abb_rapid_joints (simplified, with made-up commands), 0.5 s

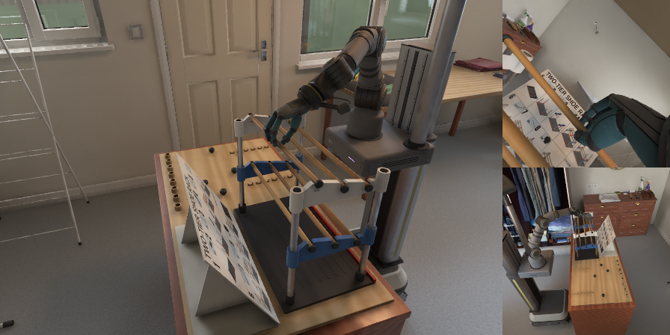R joints -41 29 1 72 -50 39 64, 570 347 357, 34 5 -94, 93 11 34, 7, tips 13 30 103, 18 50 104, 2 49 102. Torso joints 589. Base. Camera 835 987 704, -25 -82 -51, -95 30 -2
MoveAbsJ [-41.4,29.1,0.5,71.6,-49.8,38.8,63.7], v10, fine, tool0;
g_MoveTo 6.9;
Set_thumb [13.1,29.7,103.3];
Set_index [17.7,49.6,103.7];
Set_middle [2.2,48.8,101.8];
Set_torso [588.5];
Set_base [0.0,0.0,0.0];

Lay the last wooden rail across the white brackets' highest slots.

MoveAbsJ [-41.8,29.1,-0.1,73.2,-50.8,37.4,65.3], v20, fine, tool0;
g_MoveTo 0.0;
Set_thumb [13.2,37.8,100.3];
Set_index [17.7,45.7,101.7];
Set_middle [3.2,44.7,99.8];
